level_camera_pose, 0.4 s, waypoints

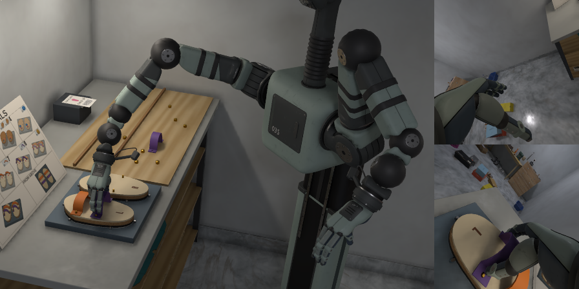R -253 981 1390, -1 100 0, -18 0 -98, 63, tips 13 0 105, 20 76 105, 5 76 105, -8 36 47. L 318 754 964, 0 100 1, 83 -1 56, 81, tips 13 10 103, 18 -89 104, 3 -90 105, -11 -90 102. Base. Camera 1051, 4 48 88, 100 -9 0
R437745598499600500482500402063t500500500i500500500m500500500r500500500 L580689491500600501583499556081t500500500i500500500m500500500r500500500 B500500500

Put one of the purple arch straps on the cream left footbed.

R437745598499600500482500402064t500499500i500501500m500501500 L579689491500600501583499556081
